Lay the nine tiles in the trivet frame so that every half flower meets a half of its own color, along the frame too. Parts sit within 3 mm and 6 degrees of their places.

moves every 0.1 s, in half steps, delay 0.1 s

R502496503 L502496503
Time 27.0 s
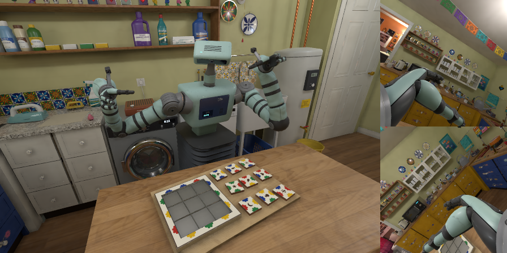C523 R441536394593503465465518408081t513490603i518589604m503590605e400595467 L563515411426510433439530573080t513510603i518411604m503411605e605588450

R500490504e494486513 L501492506
R499478507e486462536 L499478507e502482508
R499462510497500499500e482440545 L499460510497500499500e503468517
R499450510e481426543 L500450512e502458520
R499444507e480418534 L500444509e500450516
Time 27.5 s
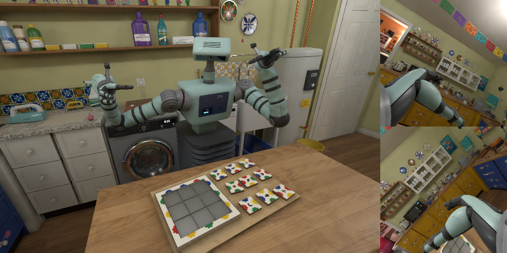C523 R441530394594503465465517408081t513490603i518589604m503590605e398587473 L563509412426510433439531573080t513510603i518411604m503411605e606583451

R501450502e486428524 L501450502e500456516
R502458499e489442518 L502460499e499464519
R502462499e493448516 L504464500e499468519
R503460501e492446514 L503460501e498464517
R502458503e492444514 L502458503e498462517
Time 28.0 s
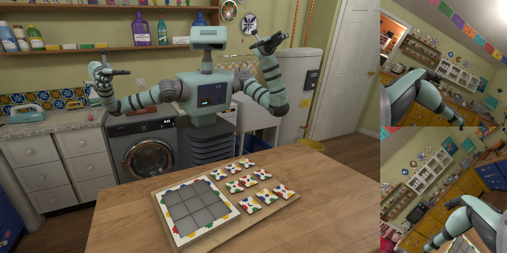C523 R440517394594503465465517408081t513490603i518589604m503590605e394568480 L563497412426510433439531573080t513510603i518411604m503411605e606571456

R502458503e492444514 L502460503e498464517
R503460501e492442514 L503462501e497466515
R504468500501500502500e494448513 L503468498e497470515
R502480499e495462512 L503482498503500501500e498484517
R503492501e498480508 L503494501
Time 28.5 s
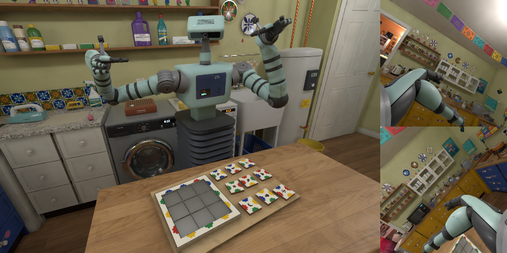C523 R441508394594503465465517408081t513490603i518589604m503590605e392553484 L563488411426510434439531573080t513510603i518411604m503411605e605562460

hold
R501498502
hold
L502496503
R501494506
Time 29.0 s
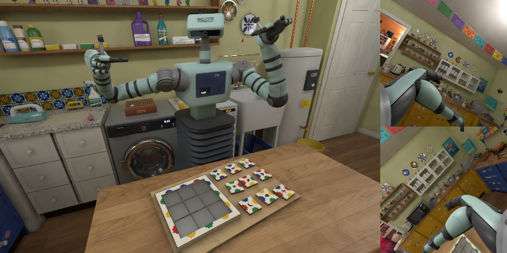C523 R441508393594503465465517408081t513490603i518589604m503590605e391551485 L563488411426510434439530573080t513510603i518411604m503411605e605561461

Ri499500500m500490501
Ri497500500m500463490
Ri496500500m501450470
Ri496500500m502462461
Rm502482469
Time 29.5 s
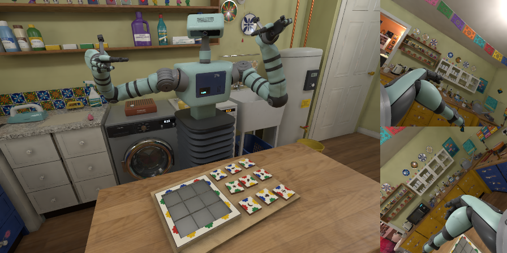C523 R441508394594503465465517408065t513490603i515589604m504546588e391551485 L563488411426510434439530573080t513510603i518411604m503411605e605561461

Rm501495486
Rm500498494
Rm500499496
Rm500500497
R501502497
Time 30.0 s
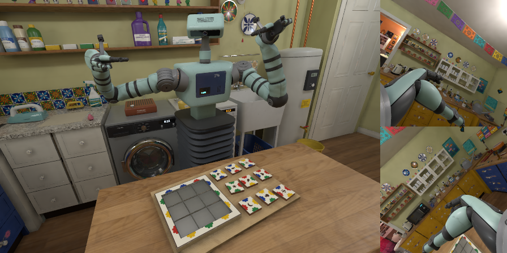C523 R441508394594503465465517408060t513489603i513588604m505536563e391551485 L563488411426510434439530573080t513510603i518411604m503411605e605561461

R500512488497500499500
R502524478494498501500
R505536469492498502500e511538475
R513548458490496503500e515546466
R524560449487494505500e521554460
